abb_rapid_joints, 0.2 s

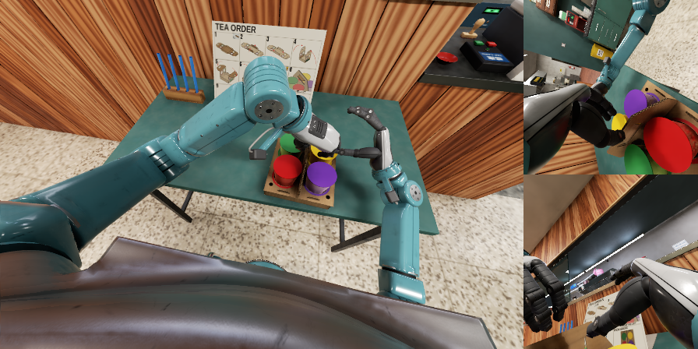R joints 13 6 7 95 119 -53 -46, 513 -134 197, 26 97 0, 68 -18 71, 91, tips 15 -7 124, 21 100 125, 4 100 125. L joints 60 11 -52 116 48 -86 -24, 440 -56 191, 42 -2 -91, 6 100 0, 31, tips 15 -24 124, 21 -70 125, 4 -70 125. Torso joints 274. Base. Camera 147 13 532, 50 10 -86, 20 -98 0
T_ROB_R: MoveAbsJ [12.8,5.6,6.7,95.2,119.3,-52.7,-45.7], vmax, fine, tool0;
T_ROB_R: g_MoveTo 91.3;
T_ROB_R: Set_thumb [15.0,-6.5,124.3];
T_ROB_R: Set_index [20.6,99.8,125.1];
T_ROB_R: Set_middle [3.9,99.7,125.0];
T_ROB_L: MoveAbsJ [59.5,10.7,-52.4,115.9,48.0,-85.8,-24.0], vmax, fine, tool0;
T_ROB_L: g_MoveTo 31.1;
T_ROB_L: Set_thumb [15.3,-23.7,124.4];
T_ROB_L: Set_index [21.2,-69.7,125.3];
T_ROB_L: Set_middle [3.8,-70.0,125.1];
Set_torso [273.9];
Set_base [0.0,0.0,0.0];

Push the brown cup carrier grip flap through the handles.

T_ROB_R: MoveAbsJ [12.4,6.1,2.9,93.4,122.5,-50.5,-50.5], vmax, fine, tool0;
T_ROB_R: g_MoveTo 91.9;
T_ROB_R: Set_thumb [15.2,-6.5,124.2];
T_ROB_R: Set_middle [3.9,99.9,125.0];
T_ROB_L: MoveAbsJ [57.0,11.6,-54.0,115.4,45.9,-83.0,-25.2], vmax, fine, tool0;
T_ROB_L: Set_thumb [15.6,-23.9,124.4];
T_ROB_L: Set_index [21.1,-70.0,125.0];
Set_base [0.0,-0.2,0.0];
